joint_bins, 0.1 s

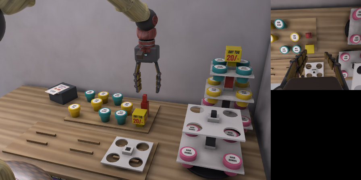R joints 10 26 24 73 -1 57 -18, 690 -124 203, 0 -1 -100, 15 -99 1, 68. Torso joints 259. Base. Camera -122 -487 618, 80 42 -43, 45 -89 -4

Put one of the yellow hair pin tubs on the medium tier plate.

121 132 128 125 128 127 135 132 128 128 128 128
